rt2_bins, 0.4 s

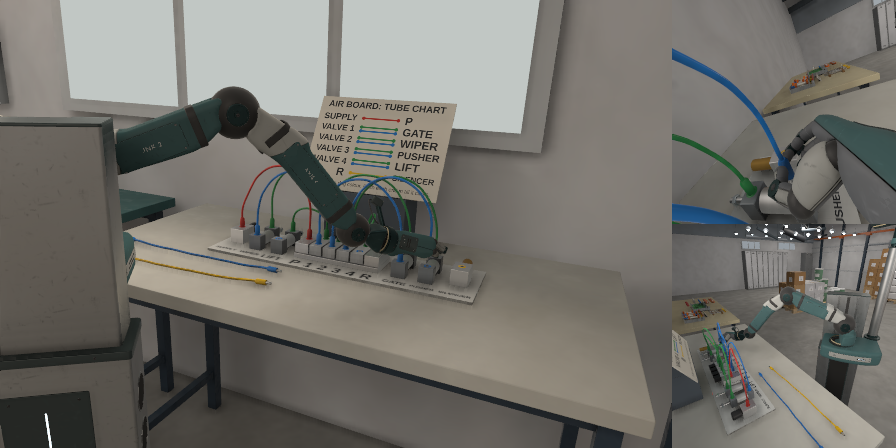R 168 -780 89, 64 -63 -44, -70 -71 1, 1, tips 18 35 105, 18 57 108, 7 45 62. Base. Camera -924 -278 502, 93 -22 -29, -22 -97 4

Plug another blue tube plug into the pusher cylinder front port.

0 126 129 115 128 128 128 255 128 128 128 128 128 128 128 128 128 128 128 128
